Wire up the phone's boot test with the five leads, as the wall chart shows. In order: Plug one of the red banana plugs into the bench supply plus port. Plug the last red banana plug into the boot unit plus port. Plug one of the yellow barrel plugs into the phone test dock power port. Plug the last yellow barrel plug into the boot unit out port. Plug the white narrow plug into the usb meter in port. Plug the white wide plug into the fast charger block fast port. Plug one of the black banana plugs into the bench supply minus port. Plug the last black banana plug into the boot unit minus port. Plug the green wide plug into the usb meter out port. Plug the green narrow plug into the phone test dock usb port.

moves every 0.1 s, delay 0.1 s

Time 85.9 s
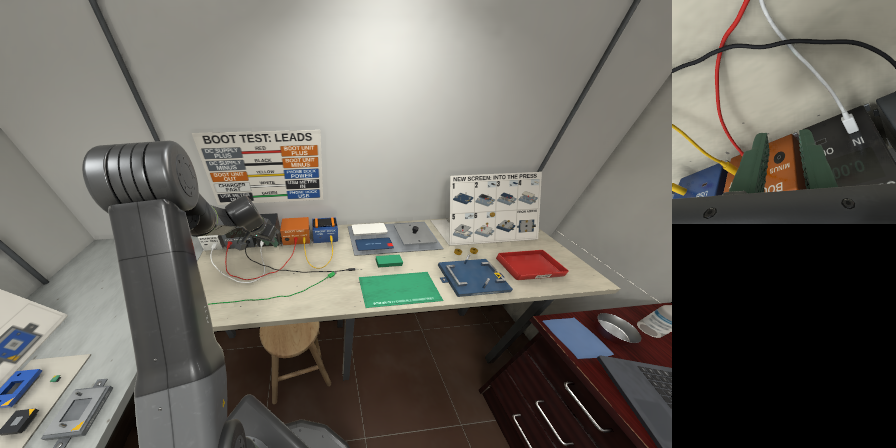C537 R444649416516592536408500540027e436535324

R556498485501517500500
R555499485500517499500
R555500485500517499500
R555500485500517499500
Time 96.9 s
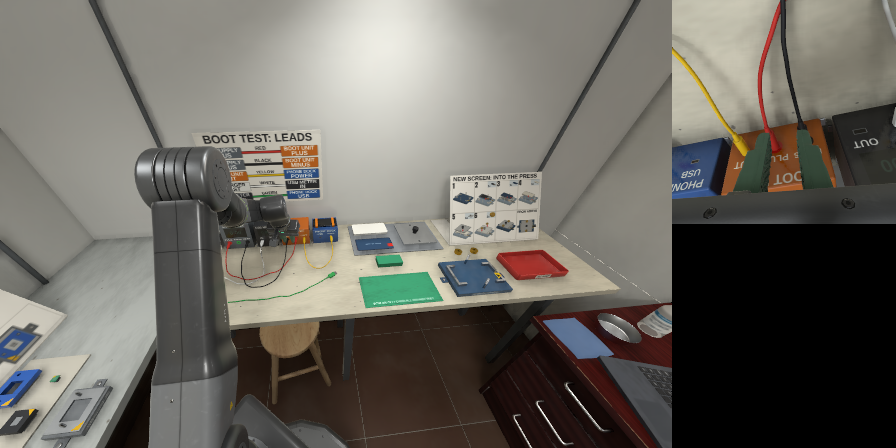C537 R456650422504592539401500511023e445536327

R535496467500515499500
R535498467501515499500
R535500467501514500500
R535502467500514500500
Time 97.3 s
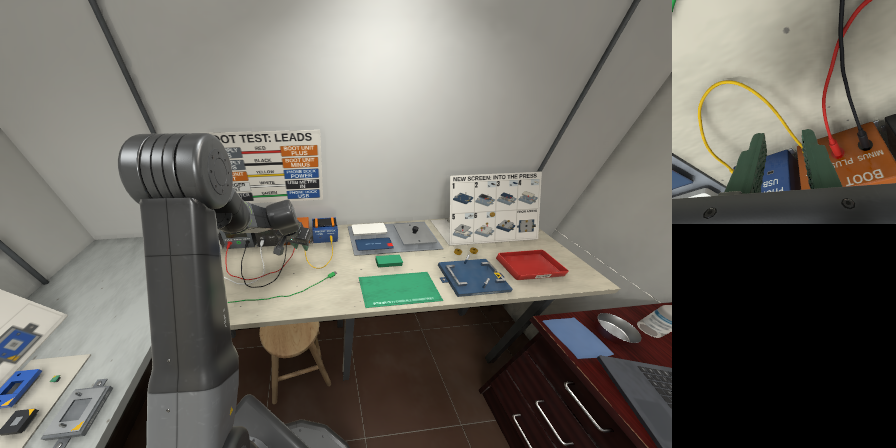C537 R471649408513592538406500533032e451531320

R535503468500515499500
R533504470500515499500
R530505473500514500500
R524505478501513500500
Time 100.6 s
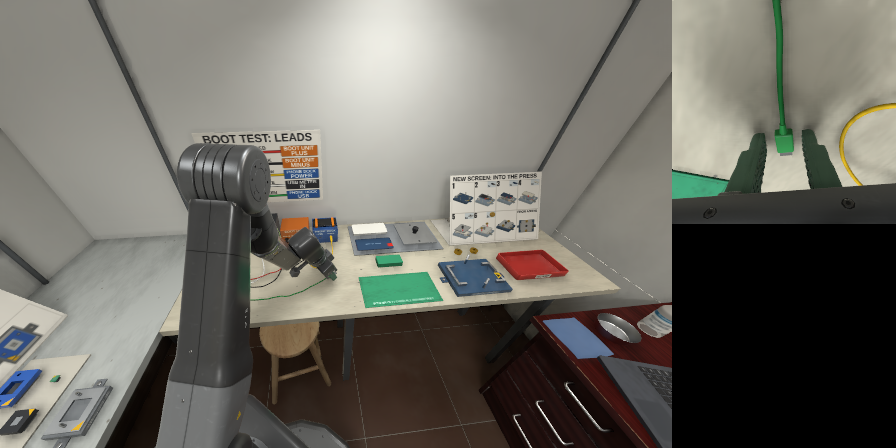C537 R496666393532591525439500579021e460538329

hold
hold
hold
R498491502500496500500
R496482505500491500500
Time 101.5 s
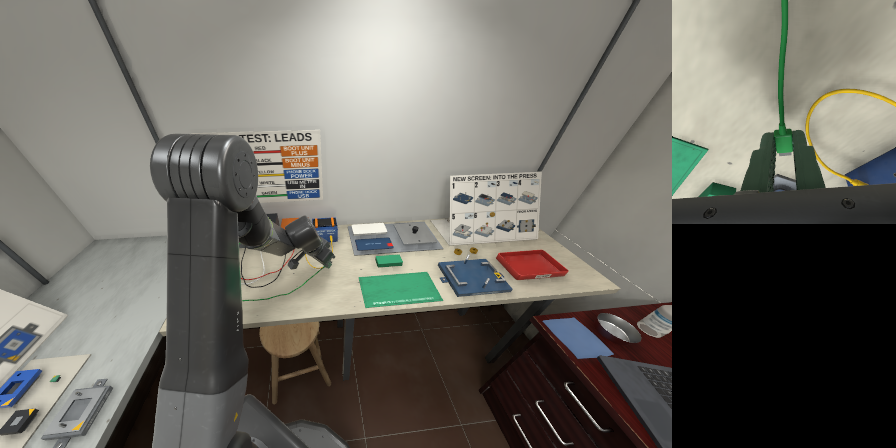C537 R489653399526591532422500562015e455532322

R457477523500484500500
R453483523500484500500
R450491521500484500500
R449497520500484500500
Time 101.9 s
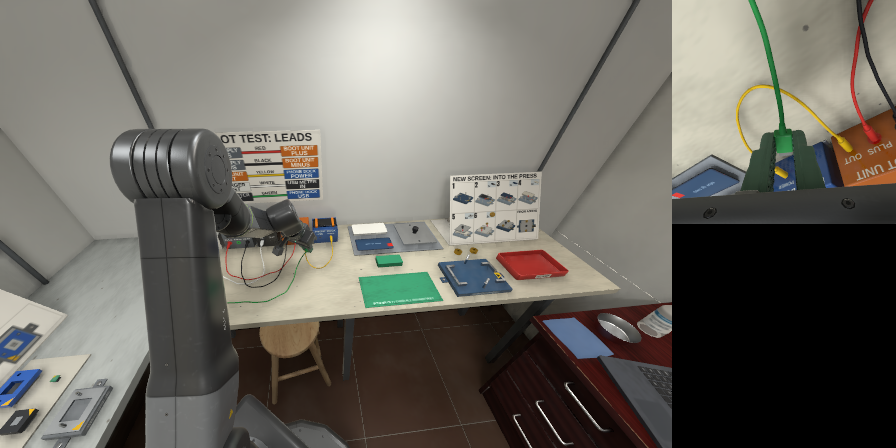C537 R469646409517591537409500542015e448531320

R449502519500484500500
R449507517500484501500
R451513516501484501500
R454516516501484501500
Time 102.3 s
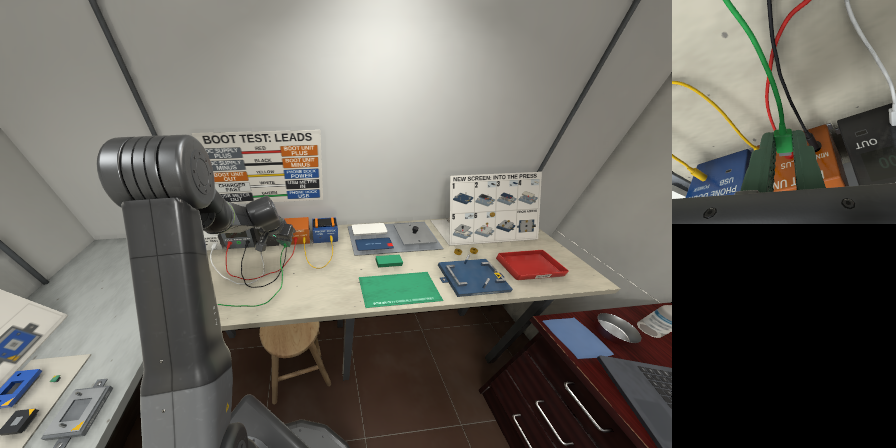C537 R447649417508591540402500519015e439535325

R462518515500484500500
R472518514500484500500
R483515512500486501500
R491511510501489501500
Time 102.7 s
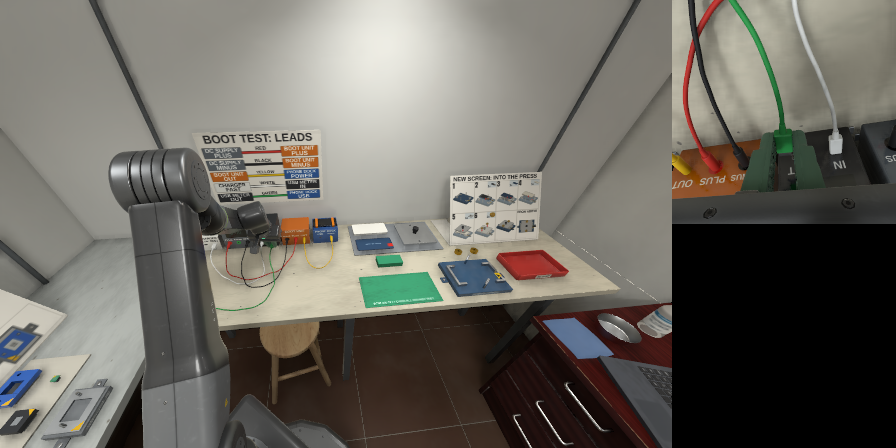C537 R434657424498591541400500496015e435542331

R497505506501494500500
R499501501500498500500
hold
hold
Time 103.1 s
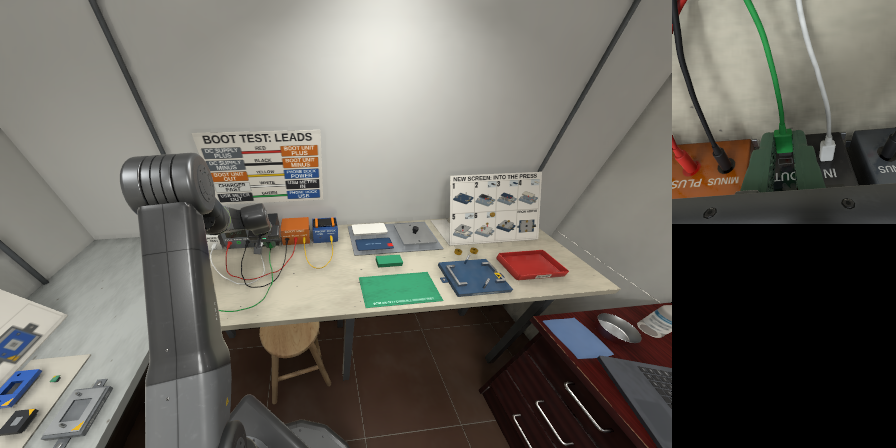C537 R433659426496591541401500490015e434543333

hold
hold
R501498498
hold
hold
R501499499
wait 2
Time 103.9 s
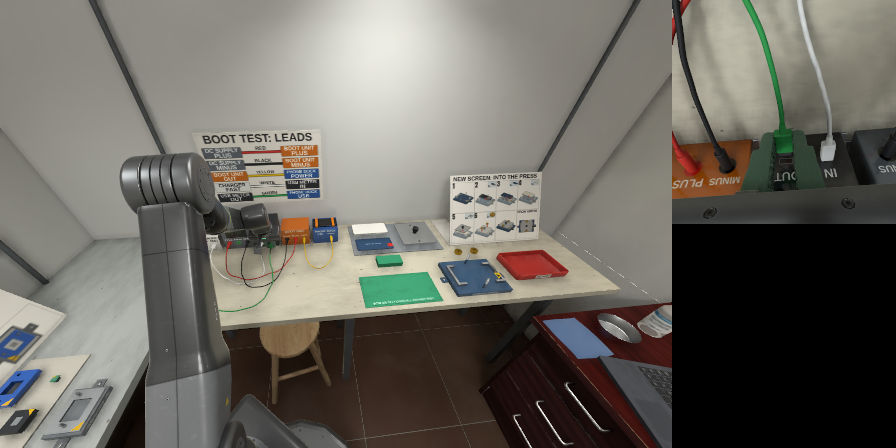C537 R433659426496591541400500490015e435543333

R500499503
R499499506
R499500507
R499499507
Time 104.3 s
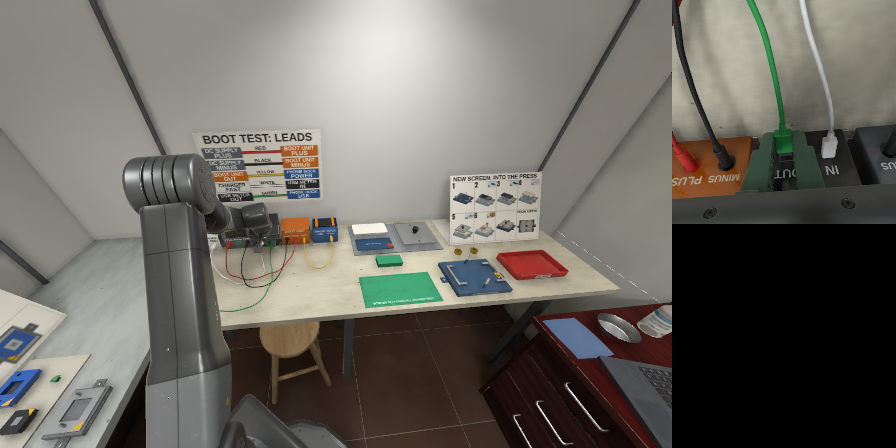C537 R433659428496591540400500490015e434544334

R500498507
R500499507
R499499509
R499499510
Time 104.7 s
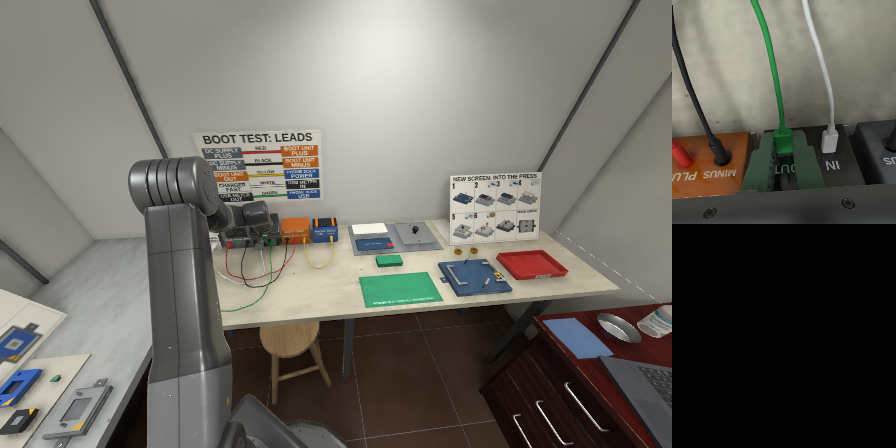C537 R433659430496592539401500490015e434546336

hold
R500499505
hold
hold
R500499501
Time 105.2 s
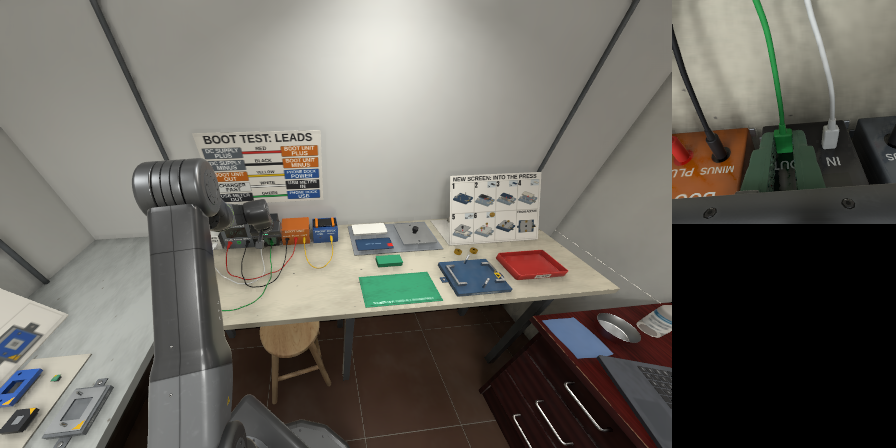C537 R433659432496592539401500490015e434547337

R501499498
hold
R501499498
hold
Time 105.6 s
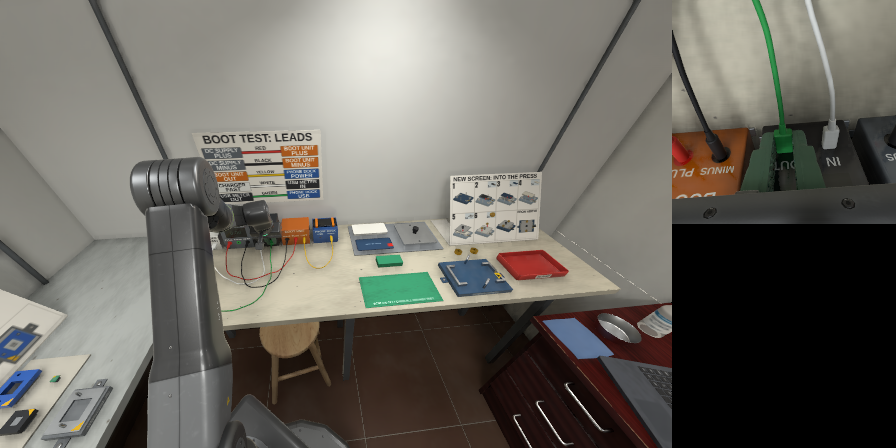C537 R433659431496591541401500490015e435546336

hold
R501499498500500500513
hold
hold
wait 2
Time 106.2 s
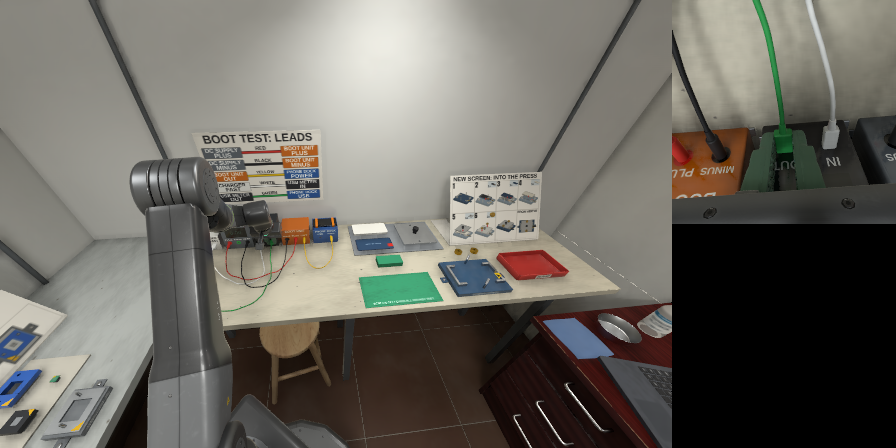C537 R433659431495591541401500490028e435546336

hold
R499495496500498500500
R497489491500493500500
R493484484500487500500
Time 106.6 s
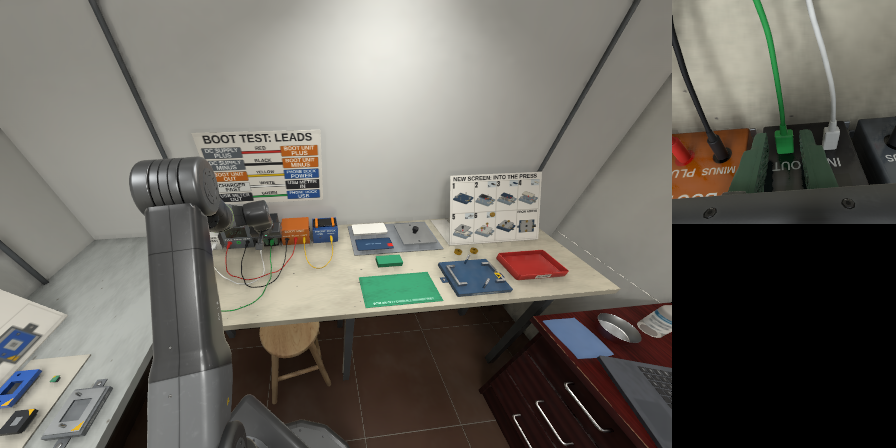C537 R432658430495591540401500487028e435544334

R488482476501484500500
R482484468500482500500
R476488462500482500500
R473492459500482500500
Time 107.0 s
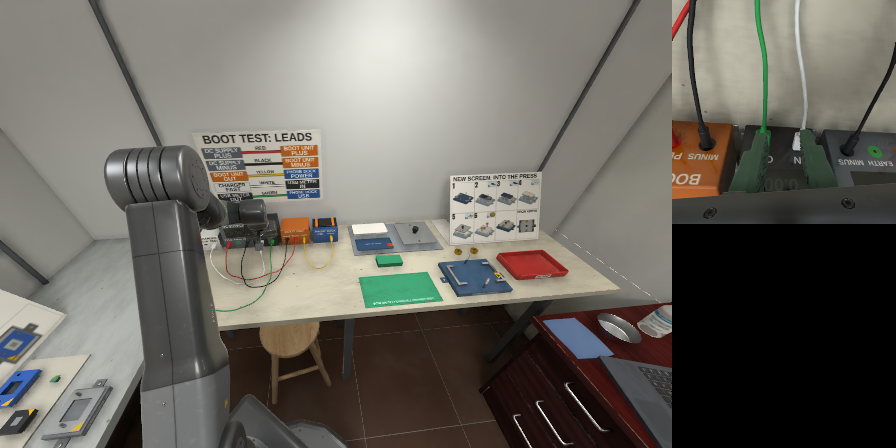C537 R426651419485591538407500463028e435535324

R473494458500482500500
R472496458499482500500
R471498458499481500500
R471499459500481500500
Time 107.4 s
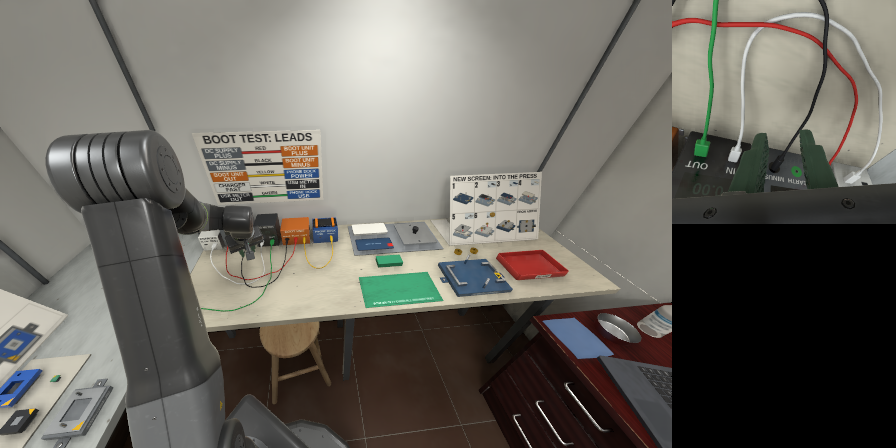C537 R414649401476591533420500440028e433529315

R471500459500482500500
R471501458499482500500
R472501459499482500500
R472502459500482500500
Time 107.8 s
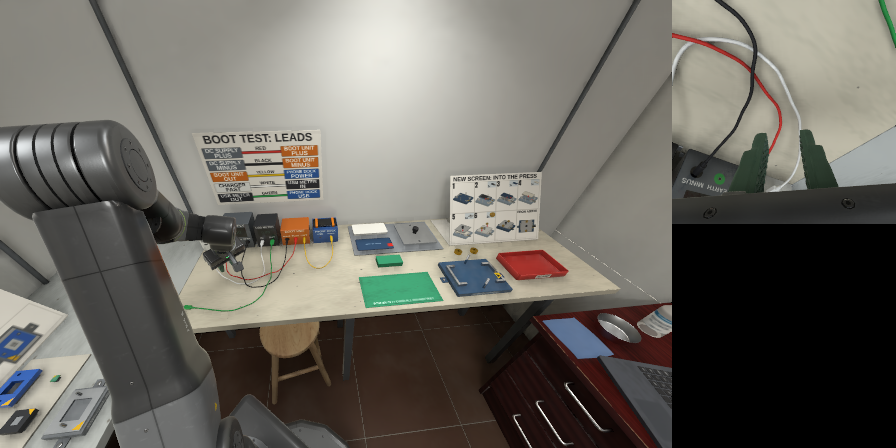C537 R401650383468591525440501420028e430525307

R471503458500481501500
R473504461499481501500
R477504466499482500500
R482504472500484500500
